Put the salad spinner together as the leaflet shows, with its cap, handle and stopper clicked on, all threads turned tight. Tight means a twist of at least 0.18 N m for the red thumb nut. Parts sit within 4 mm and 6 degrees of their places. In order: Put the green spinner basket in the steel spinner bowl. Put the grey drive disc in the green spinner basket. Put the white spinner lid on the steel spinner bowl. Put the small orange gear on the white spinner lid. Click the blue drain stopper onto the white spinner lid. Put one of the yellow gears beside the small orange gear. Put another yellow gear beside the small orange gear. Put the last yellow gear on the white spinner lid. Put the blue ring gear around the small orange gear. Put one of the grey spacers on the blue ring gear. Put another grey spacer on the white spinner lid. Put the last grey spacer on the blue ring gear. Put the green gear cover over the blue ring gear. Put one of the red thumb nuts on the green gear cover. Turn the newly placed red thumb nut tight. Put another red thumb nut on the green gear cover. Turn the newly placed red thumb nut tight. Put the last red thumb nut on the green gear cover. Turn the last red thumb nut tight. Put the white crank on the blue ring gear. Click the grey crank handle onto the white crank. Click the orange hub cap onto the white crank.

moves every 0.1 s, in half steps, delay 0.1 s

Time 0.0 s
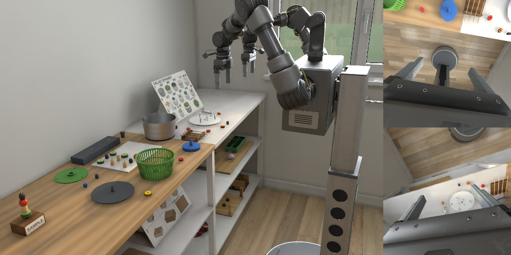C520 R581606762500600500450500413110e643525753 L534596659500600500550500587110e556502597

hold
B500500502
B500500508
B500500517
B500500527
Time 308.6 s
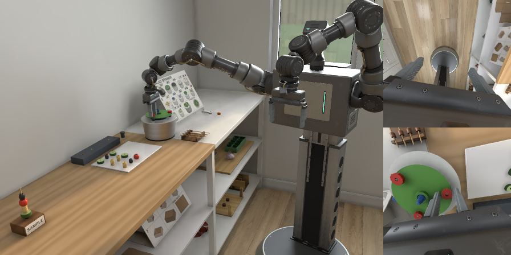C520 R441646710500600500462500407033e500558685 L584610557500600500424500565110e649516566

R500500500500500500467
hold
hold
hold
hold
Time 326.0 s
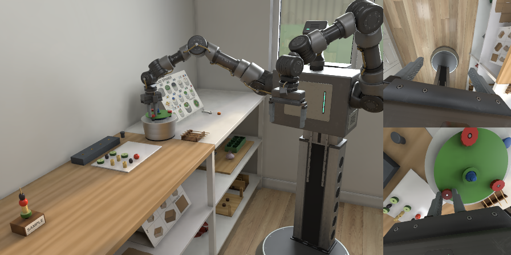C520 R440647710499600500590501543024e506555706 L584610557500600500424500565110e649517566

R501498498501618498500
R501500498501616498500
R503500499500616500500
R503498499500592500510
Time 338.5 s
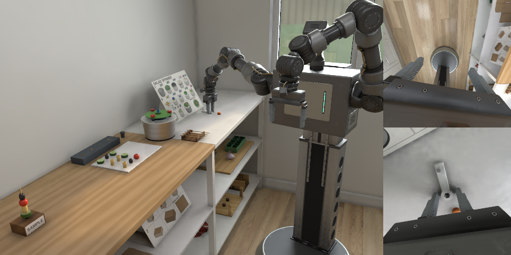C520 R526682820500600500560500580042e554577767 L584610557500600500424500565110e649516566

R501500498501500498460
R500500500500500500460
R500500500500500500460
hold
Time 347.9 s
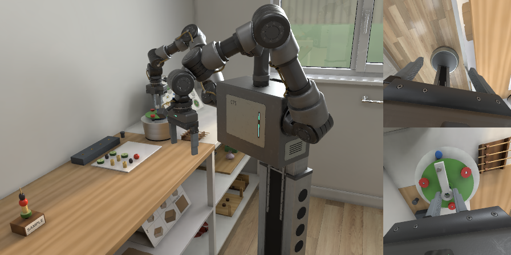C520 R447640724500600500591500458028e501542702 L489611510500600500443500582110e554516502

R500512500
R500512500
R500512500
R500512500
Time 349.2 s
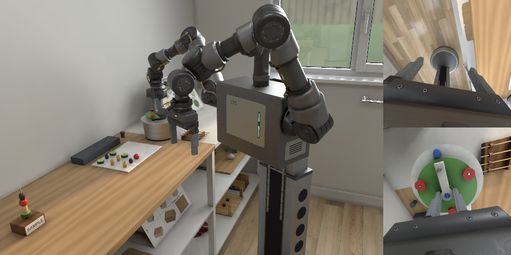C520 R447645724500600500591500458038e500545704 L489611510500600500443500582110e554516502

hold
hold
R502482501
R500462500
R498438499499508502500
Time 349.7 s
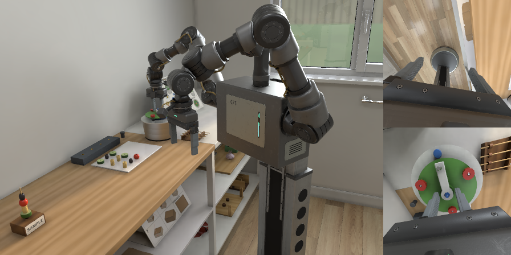C520 R447642725500600500591500458038e501543703 L489611510500600500443500582110e554516502

R492428499499516502500
R477438498497528501500
R457462498497536503500
R442488498495542502500
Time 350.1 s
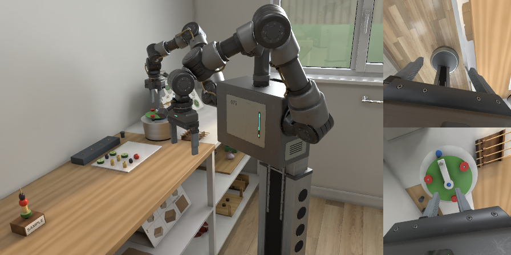C520 R443630724498600499583500444038e500539700 L489610510500600500443500582110e554516502

R434502501497542503500
R434506501497542503500
R435508500496540505503
R437508499498540505500
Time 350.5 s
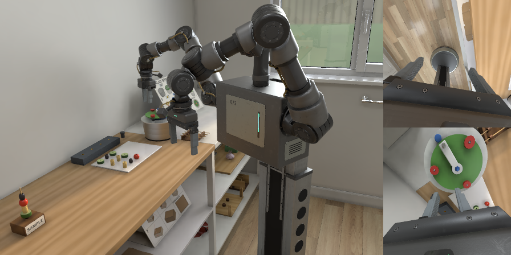C520 R430631724496600496564500423041e491545700 L489611510500600500443500582110e554516502

R437512499498542505500
R439520499498542505500
R443530501498542505500
R449540502498540505500
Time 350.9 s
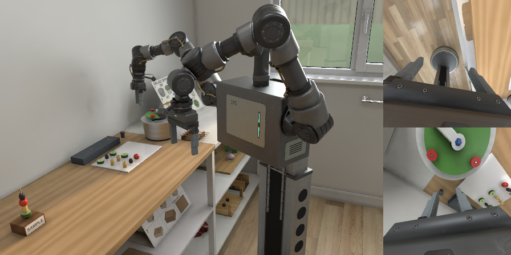C520 R418635724492600496540500408041e482552701 L489611510500600500443500582110e554516502

R452544501499540506500
R456546500499540506500
R456546500500542504500
R458548501500542504500
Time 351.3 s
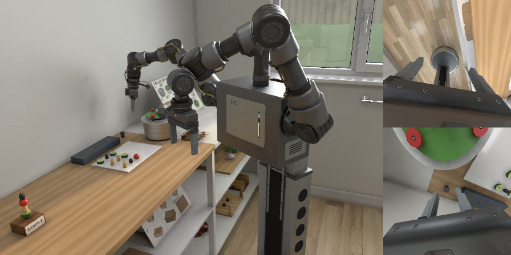C520 R409644724488599498513500401041e476561703 L489610510500600500443500582110e554516502

R458548501499542506500
R458550501501540507500
R460548502501540507500
R462550503502542505500
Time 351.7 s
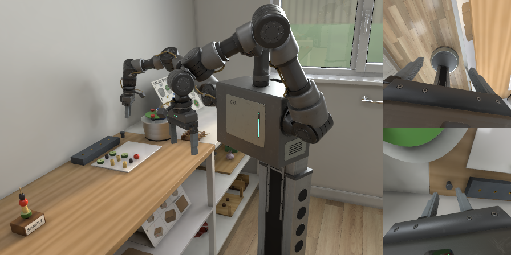C520 R401653724484599503485500401041e470571703 L489611510500600500443500582110e554516502

R462550501502542505500
R464550502502540505500
R469548501502536505500e470540489
R479540502502528505500e479530493
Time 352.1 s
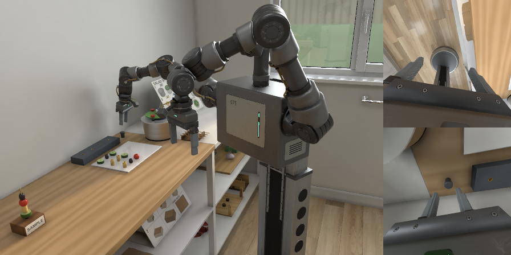C520 R394663725483598508459500409041e464580702 L489611510500600500443500582110e554516502

R490528502501520503500e491518496
R497514501501510503500
R500504500
hold
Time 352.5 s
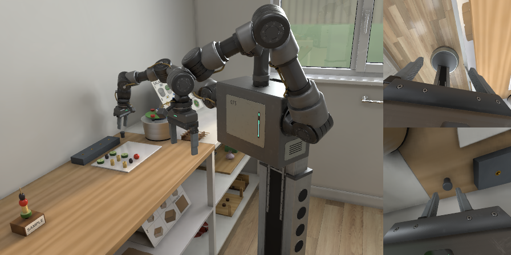C520 R393667725482598511451500413041e463583701 L489611510500600500443500582110e554517502

R501498498500500500500
hold
R498504499
R498514499
R498528499
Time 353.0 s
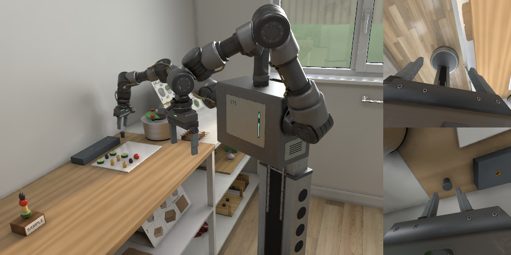C520 R392668725482598511451500413041e462583701 L489611510500600500443500582110e554516502

R498540499
R498542499
R500536500
R500522500
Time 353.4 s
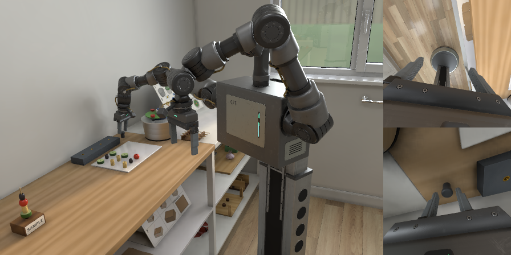C520 R392676725482598511451500413041e461588701 L489611510500600500443500582110e554516502

hold
hold
R500500500
R500500500500500500460
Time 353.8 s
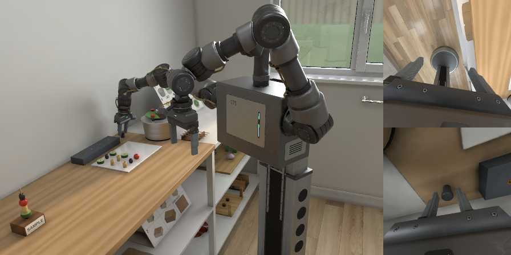C520 R392677725482598511451500413041e461589701 L489611510500600500443500582110e554516502

hold
hold
hold
hold
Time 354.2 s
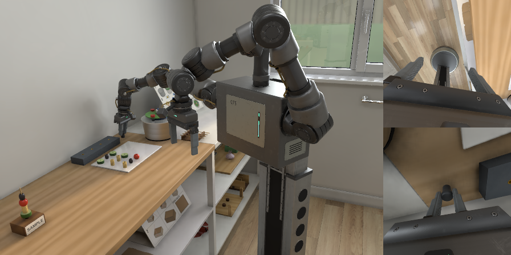C520 R392677725482598511451500413026e461589701 L489611510500600500443500582110e554516502

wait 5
R501498498
hold
hold
hold
R500482500
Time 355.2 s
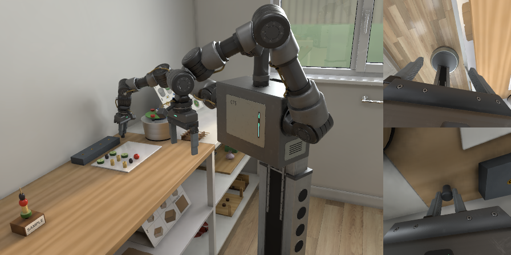C520 R392677724482598511451500413026e461589701 L489611510500600500443500582110e554516502

R500462500
R500432500
R505412498
R519396502497496501500e526430505
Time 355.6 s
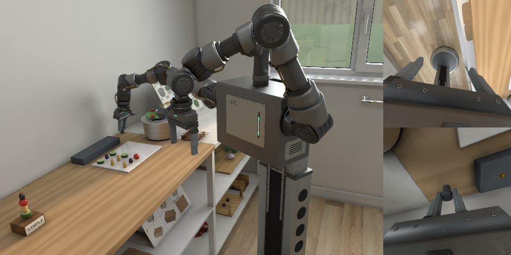C520 R392666725482598511451500413026e463582701 L489611510500600500443500582110e554516502

R537396505497492501500e546424514
R558402512497490501500e568424524
R573412517497490501500e582432527
R581416518497492501500
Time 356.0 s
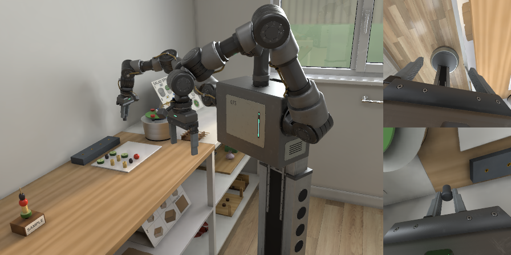C520 R401647727480598508456498410026e474568705 L489611510500600500443500582110e554516502

R581418518497492501500
R582420517497490501500
R584426517497490501500
R594442520497490501500
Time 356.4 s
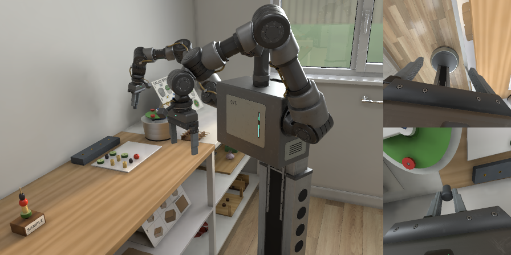C520 R417632730478597505462496408026e492557709 L489611510500600500443500582110e554517502

R601462523496490500500
R610482524496490500500
R611494525497490501500
R608504524498492499500
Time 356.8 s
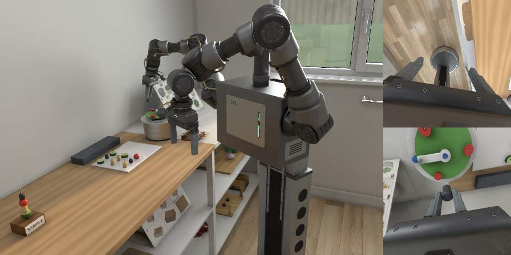C520 R438627735477597502468494406026e512554712 L489611510500600500443500582110e554517502

R598510521498492499500
R570518514498494499500e560502502
R541524507
R516520503500498500500
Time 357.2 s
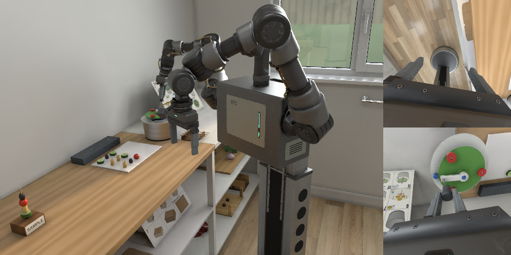C520 R453630739477597500472493404026e525555713 L489610510500600500443500582110e554516502

R504512502
hold
hold
hold
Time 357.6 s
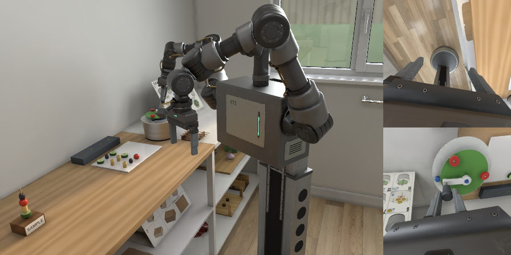C520 R453632739477597500472493404026e526556714 L489611510500600500443500582110e554516502

R498500499
R497504501498502499500
R497508501498504499500
R500510500
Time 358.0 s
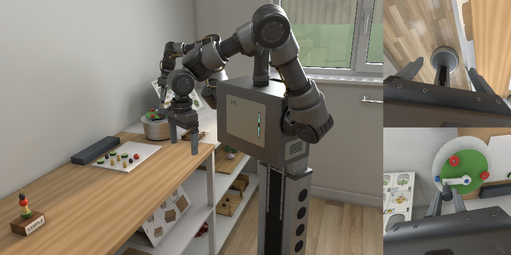C520 R453632739477597499471492405026e526556714 L489611510500600500443500582110e554516502

R499512497
R501512498
R501512498
R500512500
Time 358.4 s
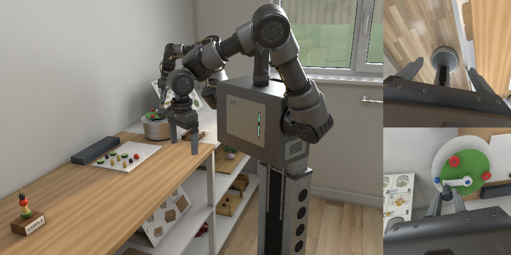C520 R453635739477597499470493405026e526557715 L489611510500600500443500582110e554516502

R498512499
R498512499
R501510498
R501506498
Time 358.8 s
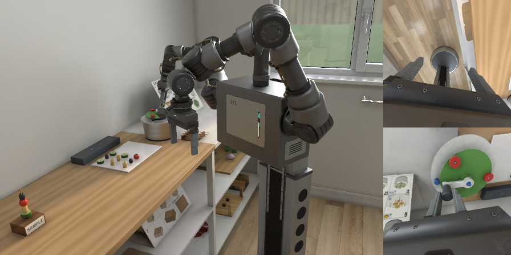C520 R452637739477597499471492405026e525559715 L489611510500600500443500582110e554516502

hold
hold
R502502501
R502506501495502502500
R502508501491502505500
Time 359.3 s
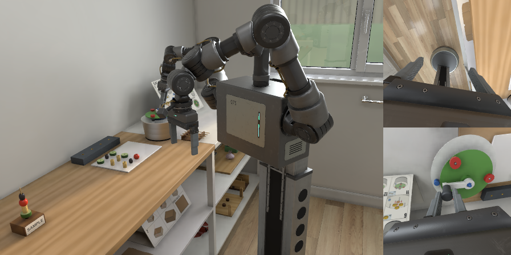C520 R453638739477597499470492405026e526560716 L489611510500600500443500582110e554516502

R501510503489502506500
R501512503
R500514500
R500514500
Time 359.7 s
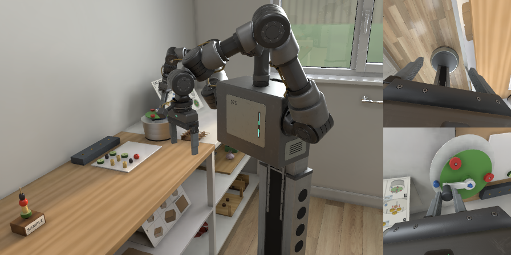C520 R453639739474596494470486406026e527562717 L489610510500600500443500582110e554516502

R500518500
R500524500
R498528499
R498532499
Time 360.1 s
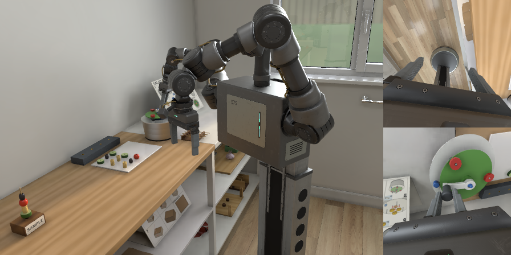C520 R453640739473596494470486406026e528563717 L489611509500600500443500582110e554516502

hold
R496506505498500499500
R497504503499500497500
hold
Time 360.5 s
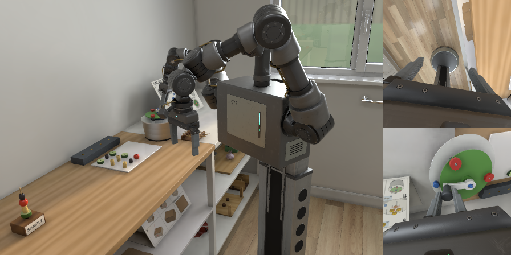C520 R453640739473596493470485406026e528563717 L489611510500600500443500582110e554517502

hold
hold
hold
R499502502500500500500
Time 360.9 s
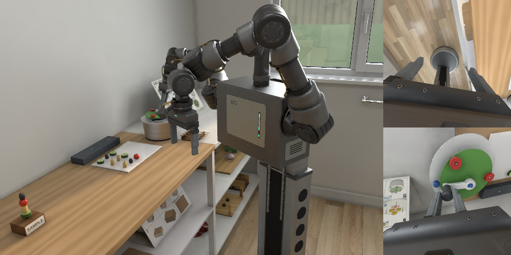C520 R453640739473596494470485406026e528563717 L489610510500600500443500582110e554516502

hold
hold
hold
R500500500500500500500
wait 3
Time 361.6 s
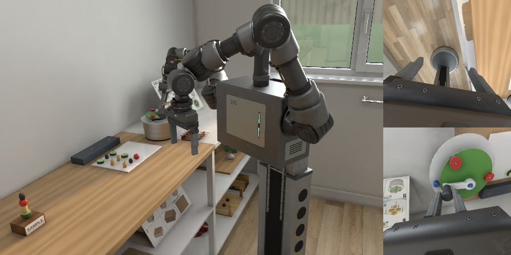C520 R453640739473596493470485406026e528563717 L489610510500600500443500582110e554516502

hold
R500500500500500500511
hold
hold
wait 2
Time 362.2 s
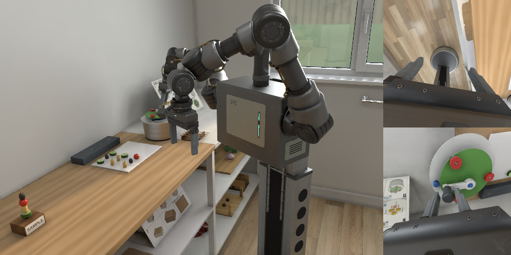C520 R453640739473596493470485406037e528563717 L489611510500600500443500582110e554516502

hold
R501486498502502496500
R502472496502500496500
R499454497502496496500
R500446500501488494500
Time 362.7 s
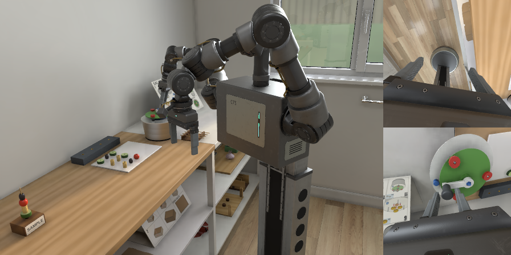C520 R453635739475597494470486406037e526559716 L489611510500600500443500582110e554516502

R497454503502480490500
R494472504504472486500
R492490508507468484500
R488494512507466484500
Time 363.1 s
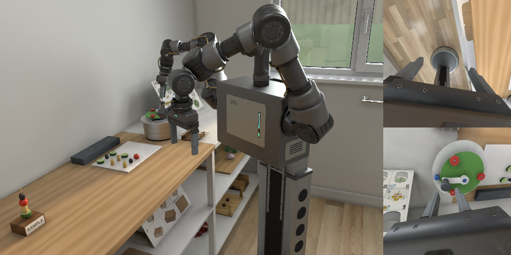C520 R452629740484598493485491402037e517551711 L489611510500600500443500582110e554516502

R488496512507466484500
R490496513508468486500
R490496513510470487500
R490496513509472489500
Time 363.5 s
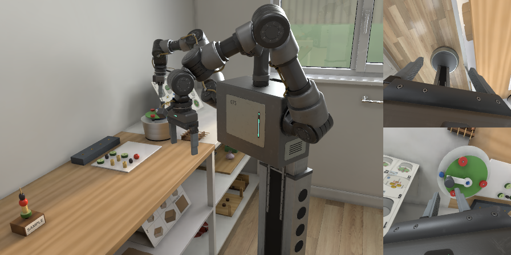C520 R450628743495600496506497400037e504547707 L489611510500600500443500582110e554516502

R491496509509478491500
R495498507505484493500
R498498504503492497500
hold
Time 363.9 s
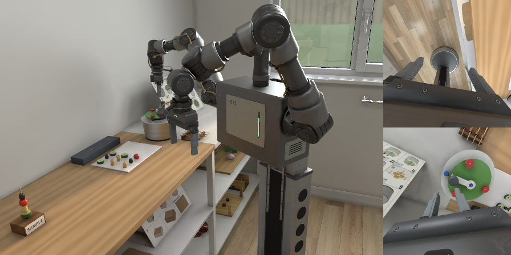C520 R448627744501600500518500402037e498546704 L489611510500600500443500582110e554516502

hold
R500500500500500500500
hold
hold
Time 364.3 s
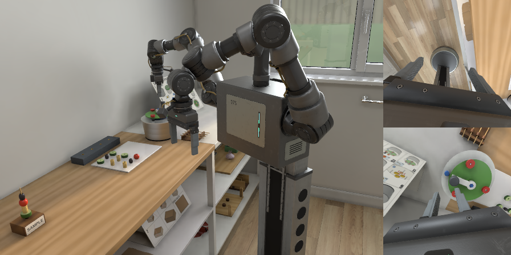C520 R448627744500600500518500402037e498546704 L489610510500600500443500582110e554516502

B496500495
B485500482
R505498502 B471501463
L509496509 B458502447
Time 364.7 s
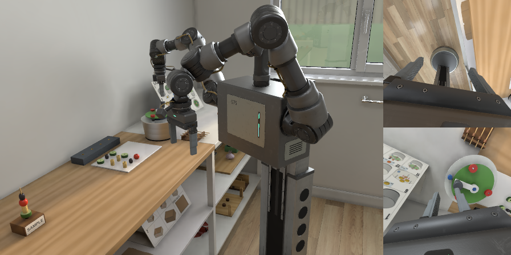C520 R460627752501600501514501401037e509546711 L488612516501600501447500585110e555516506

R517500512 L511492514 B451503438
B450503439
B456502447
B468501462
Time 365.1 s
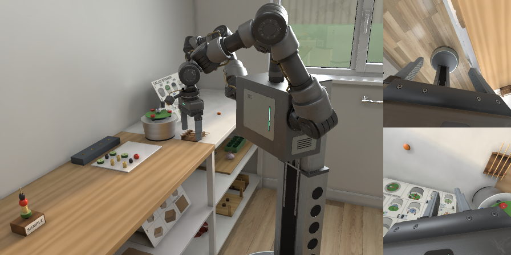C520 R511628782500600500496500400037e550546731 L497610545500600500463500593110e558516521

L492506488 B484500480
R486498492
R485500494 L490506493
hold
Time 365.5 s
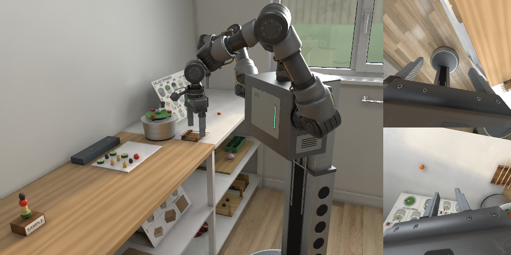C520 R520627785500600500492500400037e558546734 L498611548500600500466500594110e559516524

R502500501
hold
hold
hold
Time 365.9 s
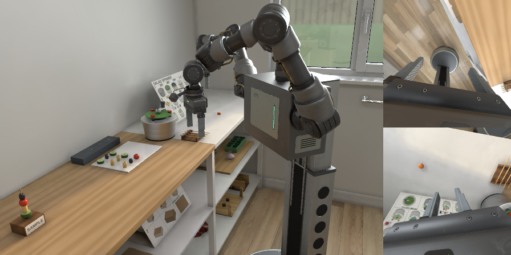C520 R520627785500600500492500400037e558546734 L499610548500600500466500594110e559516524

hold
R504510506500498500500
R514524517500494500500
R525544533500490500500
